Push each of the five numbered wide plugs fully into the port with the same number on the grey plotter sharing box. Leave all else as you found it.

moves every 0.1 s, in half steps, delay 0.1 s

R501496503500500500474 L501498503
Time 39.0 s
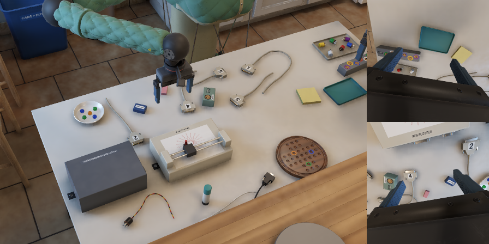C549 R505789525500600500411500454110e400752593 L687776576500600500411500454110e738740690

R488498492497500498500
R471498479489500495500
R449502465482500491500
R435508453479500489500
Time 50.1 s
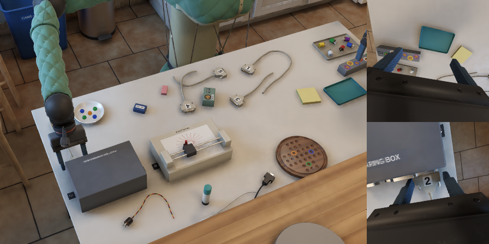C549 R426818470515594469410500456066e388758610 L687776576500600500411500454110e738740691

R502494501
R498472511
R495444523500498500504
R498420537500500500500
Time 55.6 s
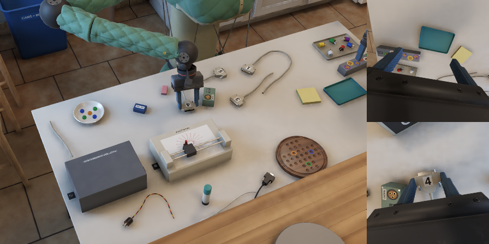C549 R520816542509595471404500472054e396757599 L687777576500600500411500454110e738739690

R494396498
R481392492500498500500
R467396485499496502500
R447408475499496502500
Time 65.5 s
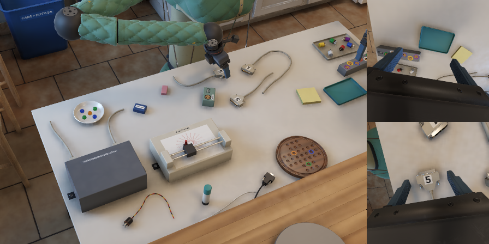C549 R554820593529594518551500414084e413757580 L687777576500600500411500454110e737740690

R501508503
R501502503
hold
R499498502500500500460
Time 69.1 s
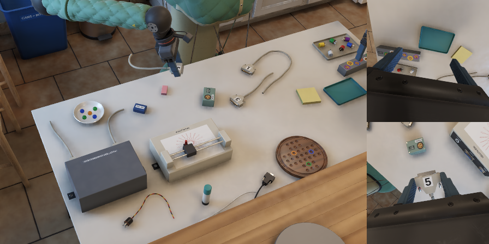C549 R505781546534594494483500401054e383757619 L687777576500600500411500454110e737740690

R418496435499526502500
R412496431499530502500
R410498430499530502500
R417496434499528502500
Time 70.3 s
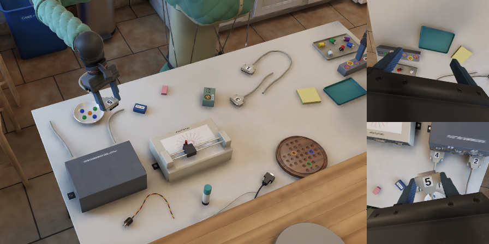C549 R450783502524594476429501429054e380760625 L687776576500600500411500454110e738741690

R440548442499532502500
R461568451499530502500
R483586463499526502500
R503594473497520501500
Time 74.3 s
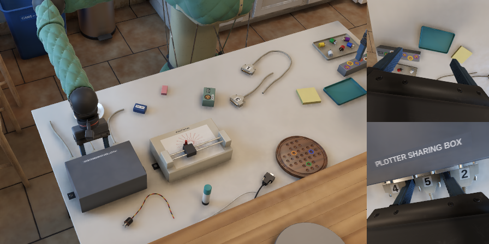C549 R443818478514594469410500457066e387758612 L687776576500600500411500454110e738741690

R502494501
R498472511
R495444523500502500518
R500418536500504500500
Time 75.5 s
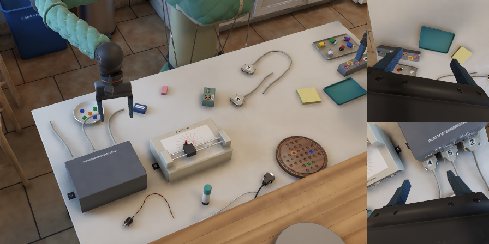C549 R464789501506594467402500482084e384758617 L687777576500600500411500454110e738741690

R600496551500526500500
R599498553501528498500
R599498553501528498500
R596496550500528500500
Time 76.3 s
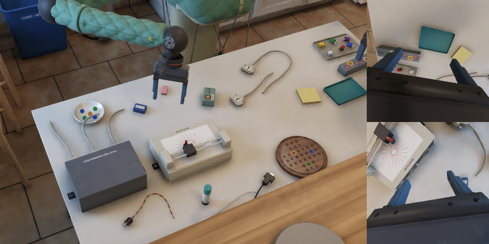C549 R506789522492594466403500523084e400752594 L687777576500600500411500454110e738741690

R598496552501528498500
R598498554500528500500
R598498554500528500500e590476420
R598500552500526500500e592476424
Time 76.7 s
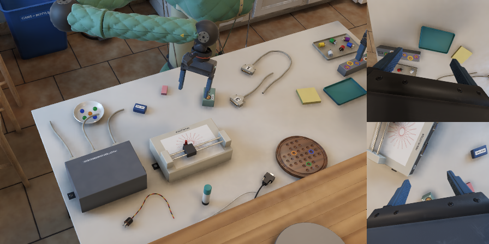C549 R528789533485594469410500543084e416747578 L687777576500600500411500454110e738741690

R596502550500526500500e597480427
R595514552501528498500e605488427 Le496500495
R592524550501528498500e606496435
R588542548500528500500
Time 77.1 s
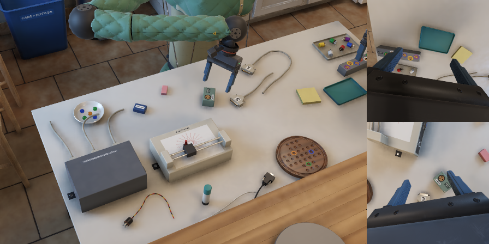C549 R548792544479594473421500561084e437744564 L687776576500600500411500454110e737740690

R579554544500528500500
R563560536500524500500
R545558527500516500500
R527550517501512498500e541524481
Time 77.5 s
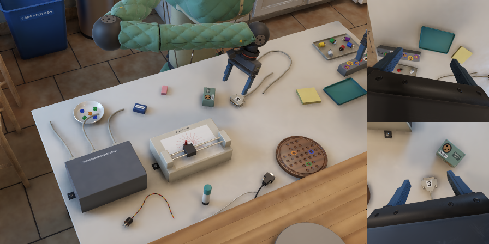C549 R564804552474594477434500575084e454748555 L687777576500600500411500454110e737740690

R515536510501508498500e526514489
R508518505
hold
hold
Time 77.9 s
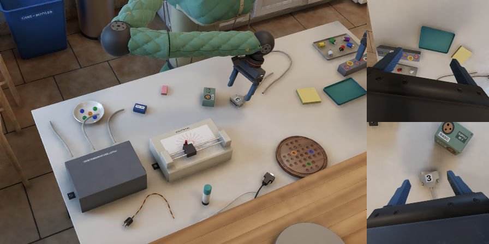C549 R567811554473594479437500578084e457750554 L687777576500600500411500454110e738740690

hold
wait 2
R497498501
hold
hold
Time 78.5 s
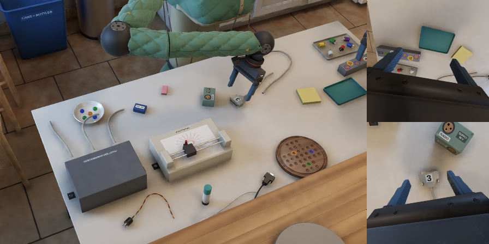C549 R567811553473594479437500578084e456750554 L687777576500600500411500454110e738740690

R499498502
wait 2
R501512503
R501530503
R499540502
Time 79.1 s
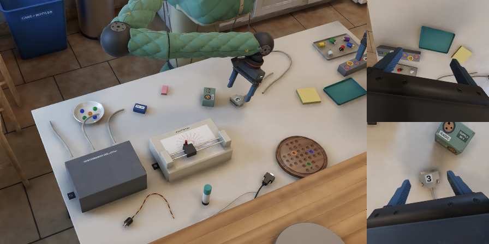C549 R567814554473594479437500578084e456752554 L687777576500600500411500454110e738740690

R500540500498500499500
R499532502
R499522502
hold
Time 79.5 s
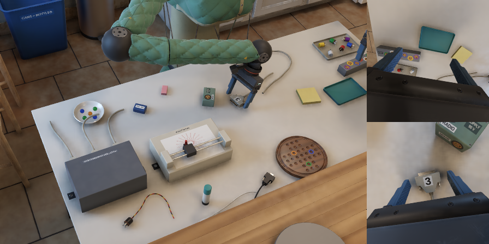C549 R567822553474594478437500578084e457755554 L687777576500600500411500454110e738740690

R499500502
R499498502500500500460
R499498502500500500460
R501498503500500500460
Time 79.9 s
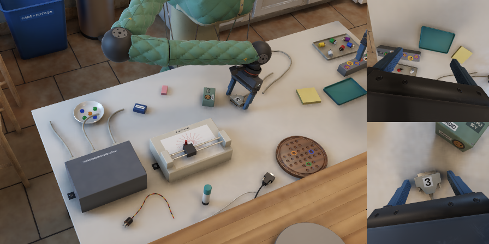C549 R567822553473594478437500578071e457756554 L687777576500600500411500454110e738740690

R501496503500500500460
R499496502500500500460
R499498502500500500490
R499498502500500500490
R499496502500500500490
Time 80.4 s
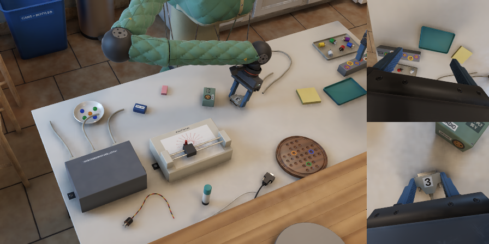C549 R567822553473594478437500578054e457756554 L687777576500600500411500454110e738740690

hold
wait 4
R500470500500498500500
R500438500500494500500e500472500
R497410501500492500500e501458503
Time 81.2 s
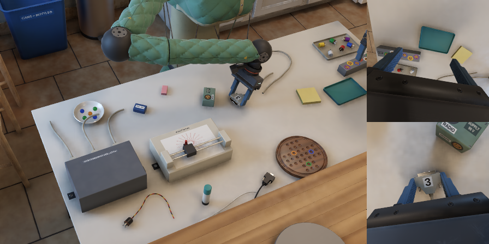C549 R567816553474594478435500576054e456753554 L687777576500600500411500454110e738740690

R491396499500490500500e491460506
R479390491500486500500e475462513
R464396486500482500500e465460520
R445410478500480500500
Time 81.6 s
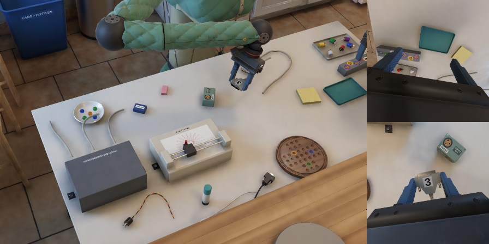C549 R562795551477594475428500569054e449743558 L687777576500600500411500454110e738740690

R428422472499478502500
R415446466499478502500
R406462461500478500500
R402480460500478500500e407516559
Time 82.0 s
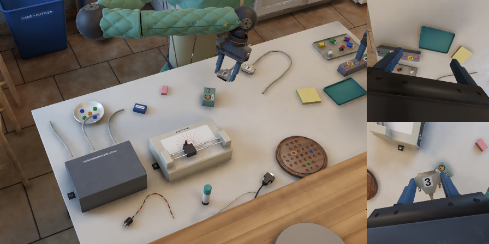C549 R545782544481594472417500556054e430742568 L687777576500600500411500454110e738740690

R402490460500478500500e412518562
R397494460499480502500e415526564
R401496462499480502500e423528564
R404496461500480500500e429522566
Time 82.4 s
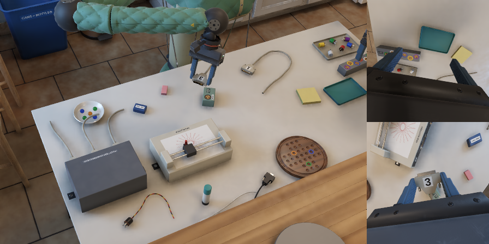C549 R523781535486594469409500542054e410747583 L687776576500600500411500454110e738740690

R399496461500478500500
R399496461498478499500
R401496462499480502500
R401496462499480502500
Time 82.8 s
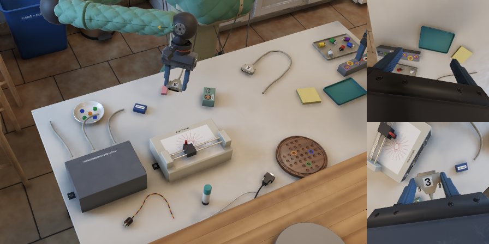C549 R501781526491594467404500527054e395752600 L687776576500600500411500454110e738740690

R400496459500478500500
R399494461500478500500
R402496463499480502500
R402496463499480502500
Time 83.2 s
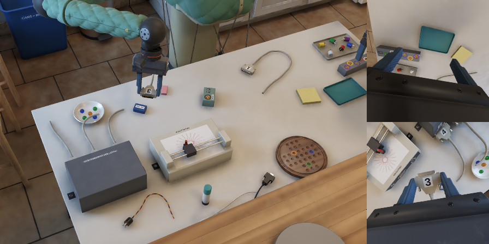C549 R479781517497594466401500511054e386756614 L687776576500600500411500454110e738740690

R401494462500480500500
R399496461500480500500e482514536
R399496461497478501500e486516529 Le498508492
R404496461497478501500e491512521
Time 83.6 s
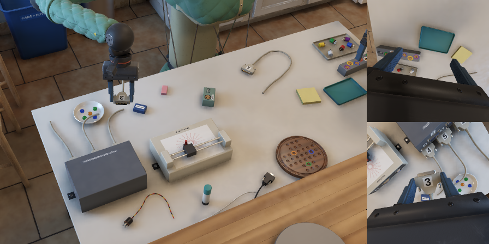C549 R457781508502594466400500495054e381760624 L687777576500600500411500454110e738741690

R401498457500478500500e493506515
R404506457500478500500
R406510453499476502500
R417522451499474502500
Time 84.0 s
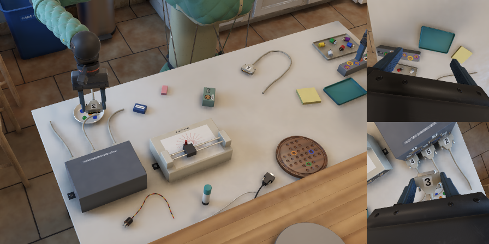C549 R436783497508594467403501477054e379761627 L687777576500600500411500454110e738741690

R432540444499472502500
R469562444499476502500
R507578449499480502500
R523576458499486502500
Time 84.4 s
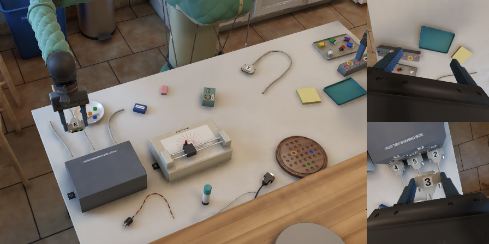C549 R428797485514594469409500460054e382759622 L687777576500600500411500454110e738741690

R522566466500492500500
R517550478498496499500
R511536486
R508520491
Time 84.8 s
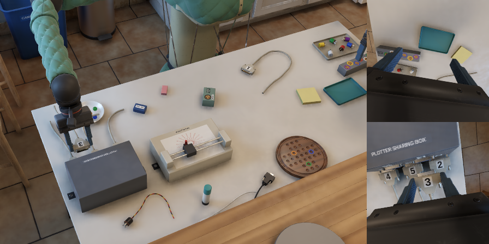C549 R431809479515594469410500456054e384759617 L687777576500600500411500454110e738741690

R505508496
R503500499
hold
hold
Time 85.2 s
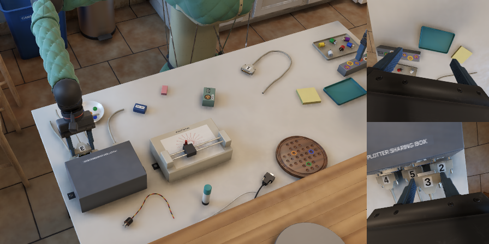C549 R432811478515594469410500456054e385759616 L687777576500600500411500454110e738741690

hold
hold
hold
R502494504
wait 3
R505496496500498500500
R508496488
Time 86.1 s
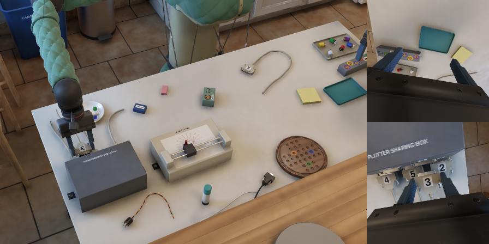C549 R432811478515594469410500456054e385759616 L687777576500600500411500454110e738741690

R509496487
R508496491
R506494494
R505494496
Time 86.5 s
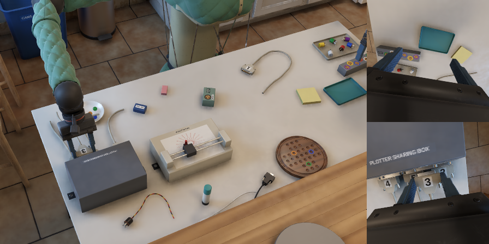C549 R434811475516594469411500455054e386758613 L687777576500600500411500454110e738741690

R503496495
R505494492
R508494488497500498500
R510496485
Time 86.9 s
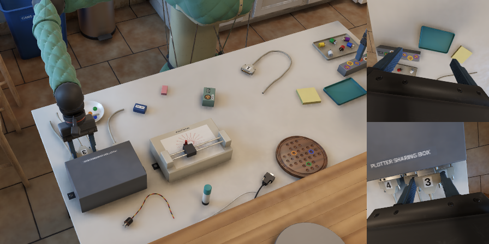C549 R434811475516594470411501455054e387758612 L687776576500600500411500454110e738741690

R510496480494500498500
R511496479
hold
hold
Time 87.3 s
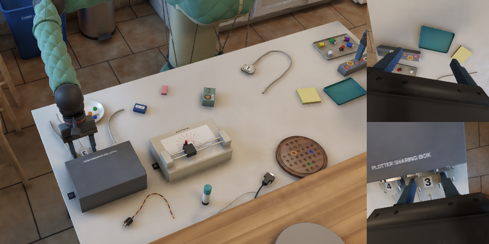C549 R435811473516594471411501455054e388758610 L687776576500600500411500454110e737741690

R503494495496500499500
R501494503497500501500
R498494506
R499494509
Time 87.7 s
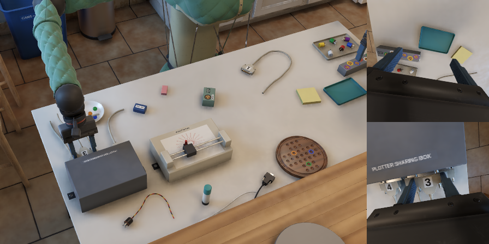C549 R435811473516594470411501455054e388758611 L687777575500600500411500454110e738741690

hold
hold
hold
hold
R500494507502500501512
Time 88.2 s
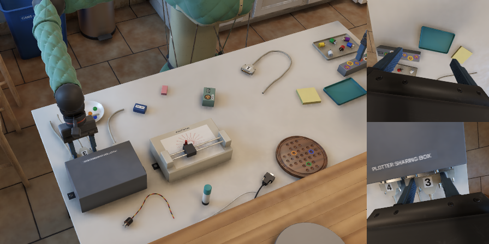C549 R435811473516594469411500455054e387758612 L687777576500600500411500454110e738741691

R501494506
R502494504
hold
hold
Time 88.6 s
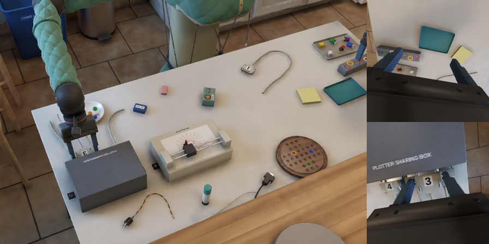C549 R435810474516594470411500455066e387758612 L687776576500600500411500454110e738741690

R499494502
R499472509
R500444522500500500518
R512424541500504500500
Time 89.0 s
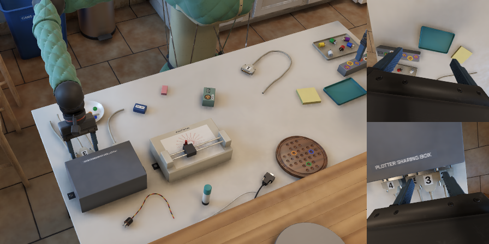C549 R434805476516594470411501455066e386758613 L687777576500600500411500454110e738741690

R526418555500508500500
R548432562500512500500
R567450565500514500500
R580468564500516500500e499508502 Le497504486
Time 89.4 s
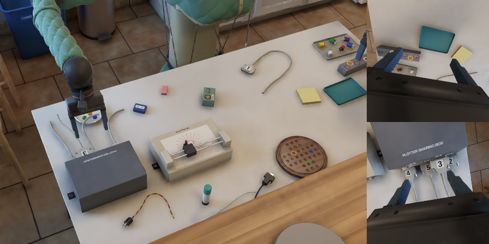C549 R444791488513594468407500463084e383758619 L687776576500600500411500454110e738741690

R586482563500516500500
R596488569500518500500
R592494567500518500500
R592496564501518498500
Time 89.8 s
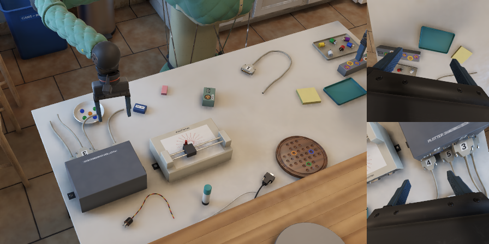C549 R463789501508594466403500475084e383759620 L687777576500600500411500454110e738741690

R589498561503516499500
R591498562501516498500
R591498562500516500500
R590496563500516500500
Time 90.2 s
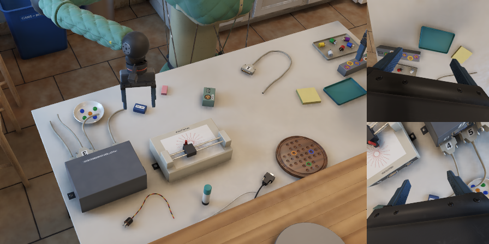C549 R482790514504594466401500488084e385757615 L687777576500600500411500454110e738741690

R588494559501516498500
R589496561501516498500
R589498561500516500500
R588498559500518500500e545482438
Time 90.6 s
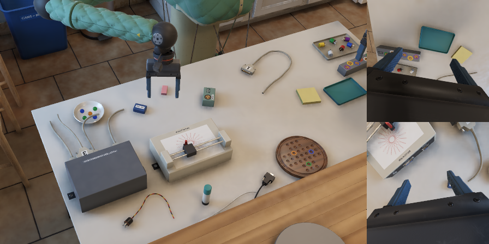C549 R501789527500594465400500500084e391755606 L687777576500600500411500454110e738741690

R588496562500518500500e551476433
R588494562500516500500
R588496562503516499500
R588498562503516499500
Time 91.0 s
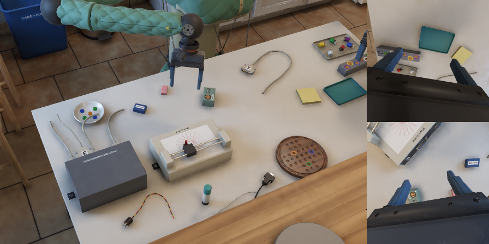C549 R520789540495594466401500514084e402751592 L687777576500600500411500454110e738741690

R588498562500516500500e576474423
R590496563500516500500e584472421
R587494564500516500500e592470424
R583498566500516500500
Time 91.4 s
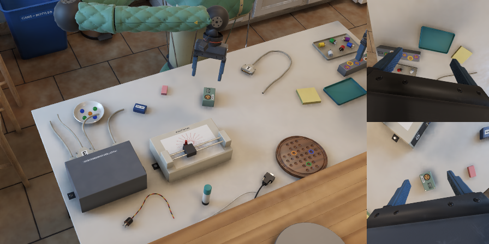C549 R539789553491594467403500526084e419744576 L687777576500600500411500454110e738741690

R581498569500516500500
R581496574501516498500
R577496576501514498500e607476441
R573498583500514500500e613474444
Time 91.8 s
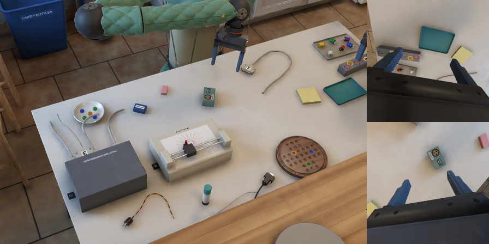C549 R556789568488594468407500537084e440739563 L687777576500600500411500454110e737741690

R569500585500514500500e616480449
R566510586500514500500e618466458
R563522586500514500500e623456465
R557542578503514499500e615480470
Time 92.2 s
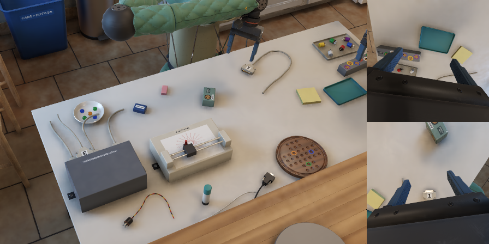C549 R571792587484594469412500547084e465731554 L687777576500600500411500454110e738741690

R550560563503514499500e607516472
R539568547501514498500e587534476
R529562533501512498500
R517548521501508498500
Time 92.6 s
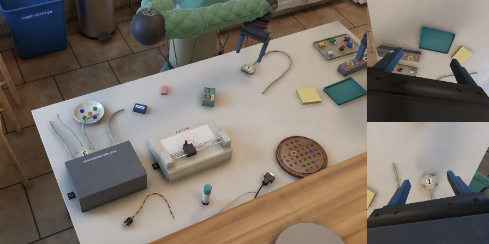C549 R580806597481594472417500556084e485735549 L688777576500600500411500454110e737741690

R511534512500504500500
R505520508500502500500
hold
R497498501
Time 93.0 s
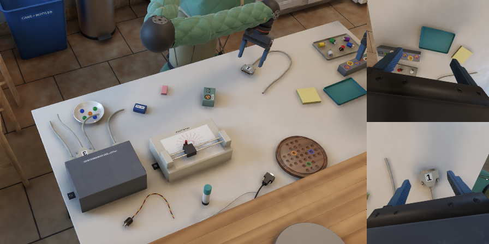C549 R582811599480594472418500557084e489738548 L687777576500600500411500454110e738741690

hold
hold
hold
R496498499
R496500499
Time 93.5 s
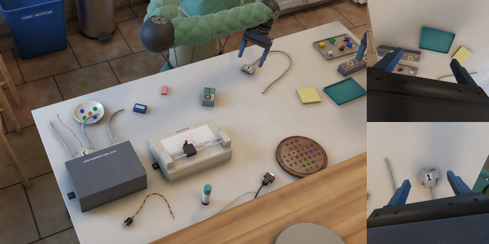C549 R582811599480594472418500557084e489738548 L688777576500600500411500454110e738741690

hold
hold
hold
R497512501
R497528501
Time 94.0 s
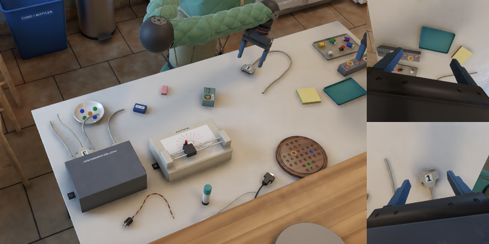C549 R582811599480594472418500557084e488739548 L687777576500600500411500454110e738741690

R497538501
R500540500
R500534500
R499522502e504514498
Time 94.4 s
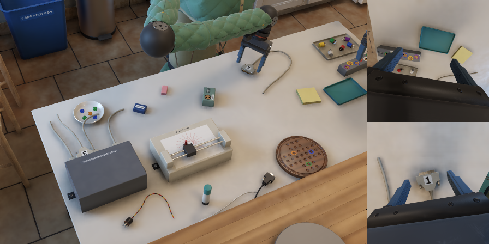C549 R582820598480594472418499557084e490745547 L687777576500600500411500454110e738741690

R499508502
hold
hold
R497498501500500500460
